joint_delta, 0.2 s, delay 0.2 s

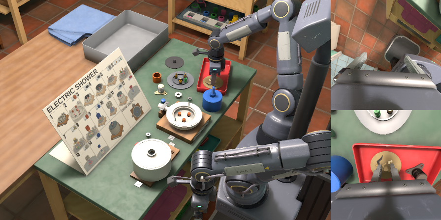R joints 19 25 12 105 -32 51 -17, 435 -300 21, 0 0 -100, 48 -88 0, 24. L joints 17 -37 -20 135 -30 70 -2, 129 370 113, 0 0 -100, 42 -91 0, 110. Torso joints 416. Base. Camera -177 1031 1277, 39 -59 -71, -84 -55 0

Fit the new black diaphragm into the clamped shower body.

R492465512477526557487500 B500500500
